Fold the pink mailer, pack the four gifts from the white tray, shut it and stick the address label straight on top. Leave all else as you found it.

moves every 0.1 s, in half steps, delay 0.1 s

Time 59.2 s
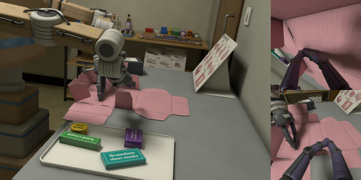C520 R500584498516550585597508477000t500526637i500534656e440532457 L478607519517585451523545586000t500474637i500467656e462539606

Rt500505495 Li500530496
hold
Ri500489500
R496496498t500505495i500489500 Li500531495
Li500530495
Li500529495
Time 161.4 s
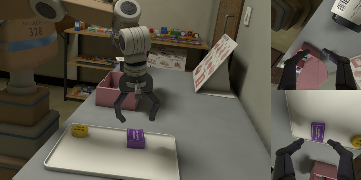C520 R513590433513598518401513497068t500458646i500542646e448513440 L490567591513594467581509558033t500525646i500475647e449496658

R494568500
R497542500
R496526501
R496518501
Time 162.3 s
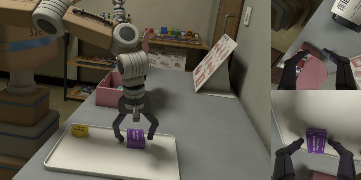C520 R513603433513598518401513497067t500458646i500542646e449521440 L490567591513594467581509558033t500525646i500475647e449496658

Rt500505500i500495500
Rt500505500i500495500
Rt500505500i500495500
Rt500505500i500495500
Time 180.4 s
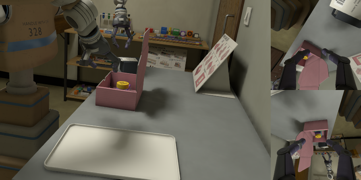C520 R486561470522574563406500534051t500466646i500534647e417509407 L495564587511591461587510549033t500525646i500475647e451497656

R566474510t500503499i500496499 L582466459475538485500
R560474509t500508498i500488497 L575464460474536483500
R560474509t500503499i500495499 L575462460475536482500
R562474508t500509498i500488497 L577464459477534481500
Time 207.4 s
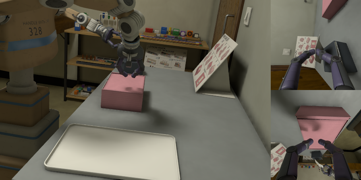C520 R504576504503587549400500507013t500485646i500514646e449504447 L493568622575525439463593493000t500505645i500493646e390534680

L566496415500508500500t500493497i500509496e637468512
L559498410500508500500t500492496i500511495e643462501
L550500404500508500500t500491496i500513494
L535500397500508500500t500490495i500515493
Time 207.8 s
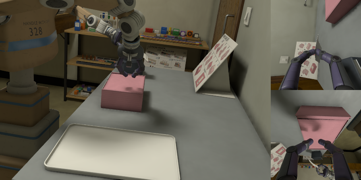C520 R504576504503587549400500507013t500485646i500514646e449504446 L506568604571526435462593495000t500505645i500493646e417528681

L521498393499506499500t500489495i500517492
L510500390500506497500
L503500391501506499500
L500500391500508500500
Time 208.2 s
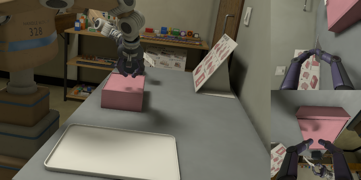C520 R504576504503587549400500507013t500485646i500514646e449504446 L511569581568525431463593497000t500505645i500493646e439528673

L494500391500508500500t500491495i500514493
L486500390500508500500t500495498i500508497
L474502396500506500500t500493497i500510496e573512432
L459500399500506500500t500496498i500506497e567518428
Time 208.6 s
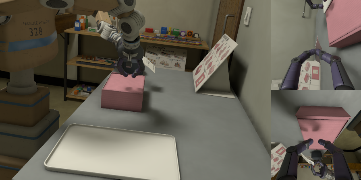C520 R504576504503587549400500507013t500485646i500514646e449504446 L509569559564525427463593499000t500505645i500493646e456531660

L446502406500508500500e555524430
L439502407500508500500i500507497e548530428
L436504407500508500500e546536420
L437502408500508500500
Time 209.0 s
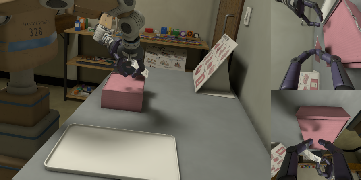C520 R504576504503587549400500507013t500485646i500514646e449504446 L499570539560525424462593501000t500505645i500492646e466536645

L440502414500508500500
L461500446
hold
hold
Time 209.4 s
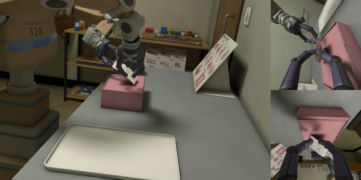C520 R504576504503587550400500507013t500485646i500514646e449504446 L489571525557526422462592503000t500505645i500492646e470543634

hold
hold
hold
R497498500 L497498503
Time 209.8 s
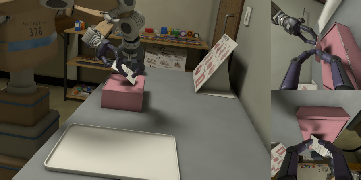C520 R504576504503587550400500507013t500485646i500514646e449504446 L489571525557526422462592502000t500505645i500492646e470543634

hold
hold
hold
L497518500
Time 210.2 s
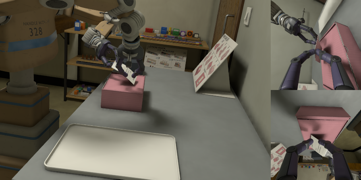C520 R504576504503587550400500507013t500485646i500514646e449504446 L489571526557525422462593502000t500505645i500492646e469543634

L497536500501500504500
L500540500501500516500e503492497
L501532499500500527500e513456499
L504522499501500537500t500495498i500508497e519426496
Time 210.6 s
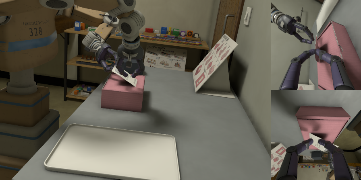C520 R504576504503587550400500507013t500485646i500514646e449504446 L490578525555529422456590503000t500505645i500492646e470542634

L506514500504500545500
L508508500505500550500t500493497i500510496
L510506502505500553500t500492496i500512495
L510506502505500553500t500491496i500513494
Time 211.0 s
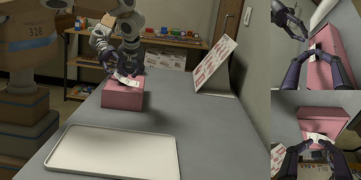C520 R504576504503587550400500507013t500485646i500514646e449504446 L491581525543546423431572504000t500505645i500493646e472527633

L510504502505500550500t500490495i500515493
L506502503503498533500t500489494i500517491
hold
Lt500490495i500514493
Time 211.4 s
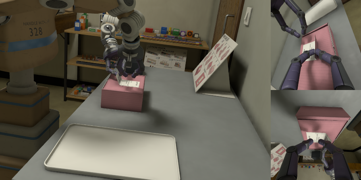C520 R504576504503587550400500507013t500485646i500514646e449504446 L492583525529558424414550505000t500505645i500493646e473521632

Lt500494498i500509497
R497498506 Lt500496498i500507497
R501506534
R505516561
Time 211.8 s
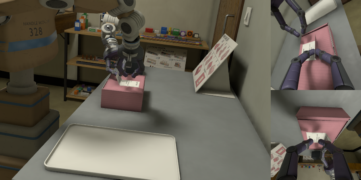C520 R504576505504587550400500507013t500485646i500514646e450505448 L492583525529558424413550505000t500505646i500493646e473521632

R505528564 Lt500495498
R504534545
R500534524501500499500
R498530507
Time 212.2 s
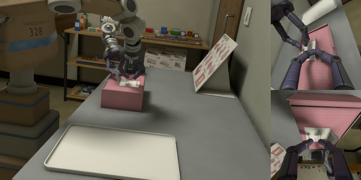C520 R506583516503587549400500506013t500485646i500514646e453509455 L492583526529558424413550505000t500505646i500493646e473521632

R497524500
R496520498
R496514498
hold
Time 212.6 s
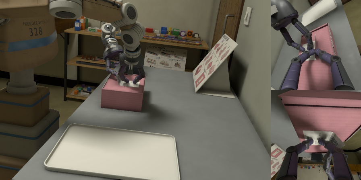C520 R506586517504586550400501506013t500485645i500515646e453511455 L492583526529558424414550505000t500506646i500493646e473521632

Ri500501501
hold
Rt500503499i500494498 Lt500496498i500505498
Rt500507498i500488496 Lt500499499i500502499
Rt500510496i500485494 Lt500501500i500499500
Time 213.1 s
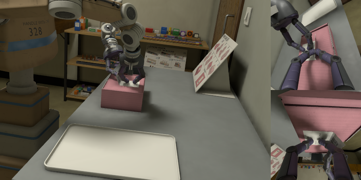C520 R506586517504586551400501506010t500486645i500513645e453512455 L492583526529558424414550505000t500505646i500492646e473521632

Rt500497502i500504502 Lt500503500i500497500
Rt500494503 Lt500505500i500495500
Rt500492504i500510504 Lt500511500i500492500
Rt500492504 Lt500511500i500494500
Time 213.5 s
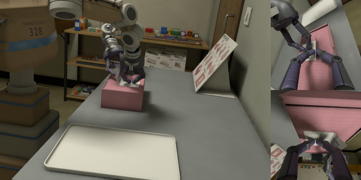C520 R506587517504586550400501506004t500489644i500510645e453512455 L492583526529558424414550505004t500510646i500489646e473521632

Rt500492504i500506503 Lt500510500
Rt500491504i500507503
Rt500490504i500507503 L489496500
Rt500489504i500508503 L483496499e501494499
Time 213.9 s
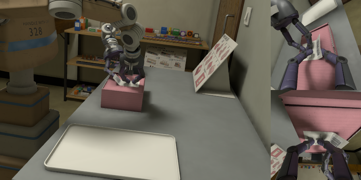C520 R506586517504586550400501506006t500488645i500511645e453512455 L493583526529558424414550505019t500520646i500484646e473522632

Ri500509503 L479496498500502500500t500500501
Rt500488504i500510503 L482494498
Rt500487504 Lt500500501
Rt500487504i500510503 Lt500499500
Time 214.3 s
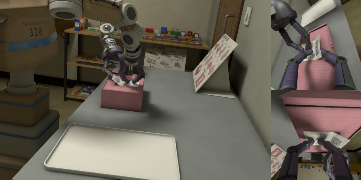C520 R506586517504586550400501506008t500488645i500513646e453512455 L491583526529558424414550505018t500519646i500484646e473521631

Rt500486504 L494494500
Rt500487504i500510503 Lt500498499
Rt500487504
R499498499500500500500 L499498499t500499500
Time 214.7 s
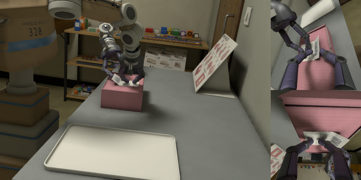C520 R506586517504586551400501506012t500485645i500514646e453512455 L490583526529558424414550505017t500517646i500484646e473521631

Ri500510503
Rt500490503
Rt500495502i500504502
Rt500497501i500502501
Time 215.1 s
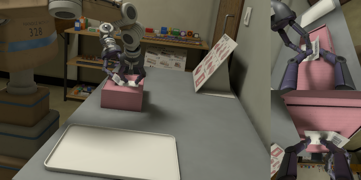C520 R506586517504586551400501506026t500477648i500520648e453511455 L490583525529558424414550505016t500517646i500484646e473521631

R496508501t500499501i500500501 L496498501
R493518501497502503500t500501500i500499500 L492498500
R493522501t500502499i500498500 L486498499
Rt500504499i500497500 L483498499
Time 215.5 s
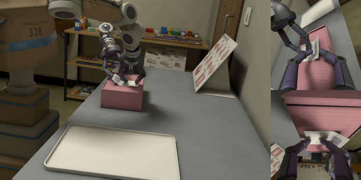C520 R506586517505586550400501507026t500477648i500520648e453511455 L489583525529558424414550505016t500517646i500484646e473521631

R494522500498500504500t500505499i500497500 L482498501499500499500
Rt500507499i500496500 L480496502499500496500
Rt500508499i500495500 L475490520499500487500
Rt500509498i500494499 L467482552499500479500
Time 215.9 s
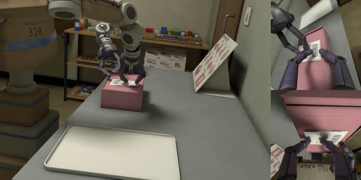C520 R506586517504586551400501507026t500478648i500520648e453512455 L485582526530557424415552505016t500517646i500484646e472522633

R490512501t500510498i500493499 L470478579498500477500
R490498501t500509498i500492499 L488476593498500483500e445504603
R487482501t500506498i500493499 L502476596499500487500e431498605
R480470499t500502499 L506474595500500489500
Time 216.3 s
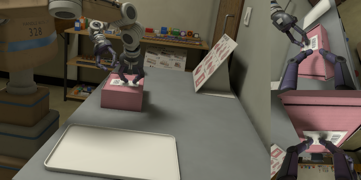C520 R505586517503587550400500507010t500488646i500514647e453511455 L482578542538551423423563504016t500517646i500484646e462523653

R465472500t500497500i500501500 L501480572500500492500
R450484499t500496501 L499488534
R453494500i500503500
R475498499i500502500 L500498497500500500500
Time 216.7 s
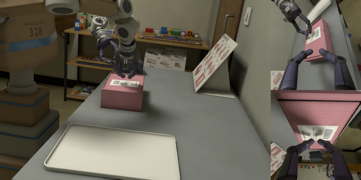C520 R498582518504587550400500507011t500486646i500513647e451508448 L482575555540550423426567504016t500517646i500484646e452523663

Rt500499500
hold
hold
L497498497
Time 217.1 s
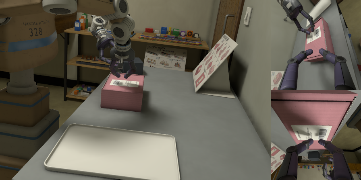C520 R497582518503587550400500507013t500485646i500515646e451508448 L483575555540549423426567504016t500517646i500484646e452524663

hold
L499498496
hold
L497498497
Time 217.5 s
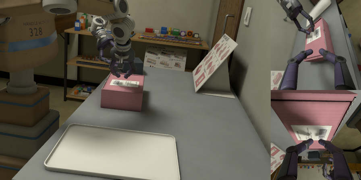C520 R497582518503587550400500507014t500485646i500515646e451508448 L483575554540549423426567504016t500517646i500484646e453524663

hold
hold
R486506499500498500500
R475514499
R477520499
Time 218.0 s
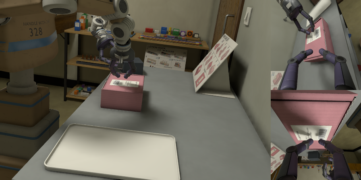C520 R495583518503587550400499506014t500485646i500515646e450509447 L483575554540549423426567504016t500517646i500484646e453524663

R489522500
R497524500
R499522499
hold
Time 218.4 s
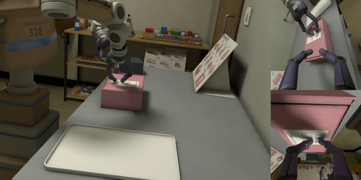C520 R494587518503587550400500506012t500486645i500515646e451511446 L483575554540549423426567504016t500517646i500484646e453524663

R494510497
R494490497t500497502
R493466490
R486452464
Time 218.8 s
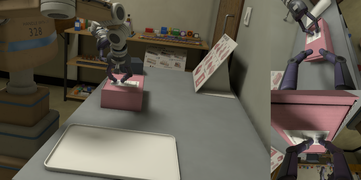C520 R494586518503587550400500506014t500484646i500515646e450510446 L483576554540550423426567504016t500517646i500484646e453524663

R476454435t500501500
R471460418
R471462413
R471466413e456476443
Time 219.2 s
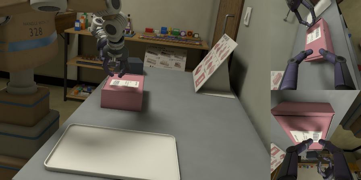C520 R489577505503587550400500506014t500484646i500515646e442505433 L483575554540549423426567504016t500517646i500484646e453524663

R471466415
R471464415
R472466420
R481478447
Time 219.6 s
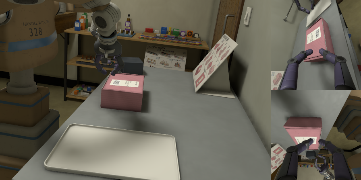C520 R484570487503587550400500506014t500485646i500515646e432501421 L483575554540549423426567504016t500517646i500484646e453524663

hold
hold
hold
hold
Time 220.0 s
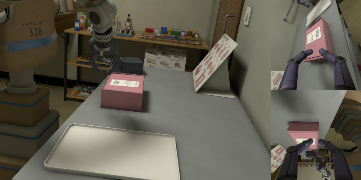C520 R482569483503587550400500506014t500485646i500515646e431501420 L483575554540550423426567504016t500517646i500484646e453524663

hold
R496492490t500488500i500512500 L509488519t500512500i500488500
R495486483t500482500i500518500 L521478538t500518500i500482500
R494482479 L525474548
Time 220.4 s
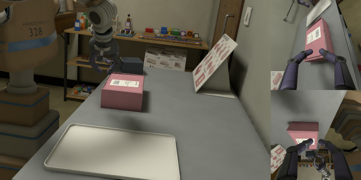C520 R482568481502587550400499506024t500479647i500520647e430500420 L484574557540549423426567504027t500523646i500479646e449523666

R495482480 L525474548i500490500
R495484477 L528474548
R495484477 L528474545
R494482479 L528474545
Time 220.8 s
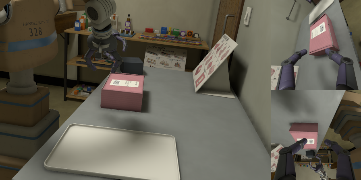C520 R481565477503587550400500506049t500467646i500533646e427499418 L490569567540549423426567504052t500535646i500466646e440521672

R495482480 L526476546
R495484480 L526474546
R495484480 L525476545
R495490486 L514484527
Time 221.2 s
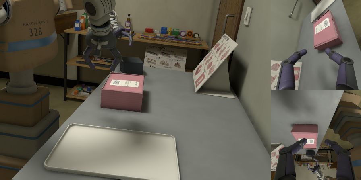C520 R481562473503587550400500506050t500467646i500533646e425497417 L496565576540549423426567504052t500535646i500466646e434521675

hold
L500496500
hold
hold
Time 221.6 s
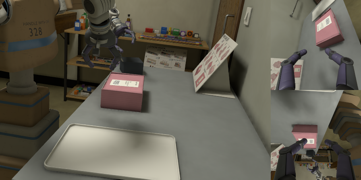C520 R481561471503587550400500506050t500467646i500533646e425497417 L498563579540550423426567504052t500535646i500466646e433521676

hold
hold
hold
hold
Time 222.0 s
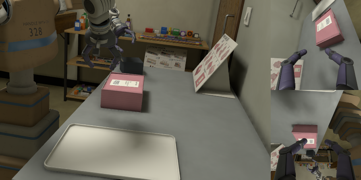C520 R481561471503587550400500506050t500467646i500533646e425497417 L498563579540550423426567504052t500535646i500466646e433521676

hold
hold
hold
hold
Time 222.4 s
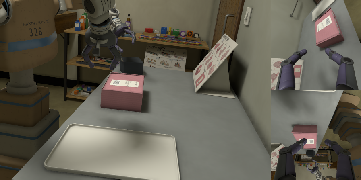C520 R481561471503587550400500506050t500467646i500533646e425497417 L498563579540550423426567504052t500535646i500466646e433521675

done
